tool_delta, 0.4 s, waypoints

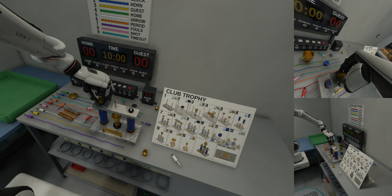R -194 432 515, -1 100 1, 90 0 43, 18, tips 22 47 176, 34 87 178, 9 86 177, -15 61 79, -31 60 72. Base. Camera 634, 5 62 78, 100 -8 0

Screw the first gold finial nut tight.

R502500500499498566485t501514496i499493498m500494497r500500500l501500500 B500500500
